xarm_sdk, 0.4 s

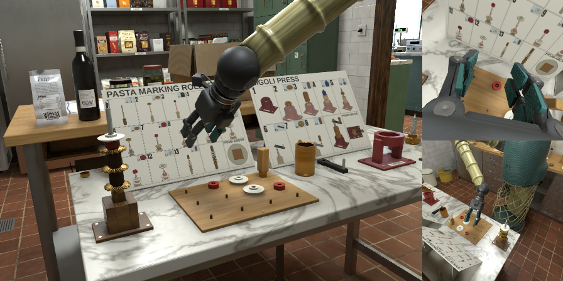R 775 260 160, 64 30 -71, 43 -90 0, 57. Camera -57 331 373, 96 -11 -27, -13 -99 -4
arm.set_servo_cartesian([774.8, 259.8, 160.5, 179.7, -45.0, 25.7])
arm.set_gripper_position(429)

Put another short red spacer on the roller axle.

arm.set_servo_cartesian([811.3, 231.9, 84.8, 179.6, -45.1, 25.7])
arm.set_gripper_position(313)
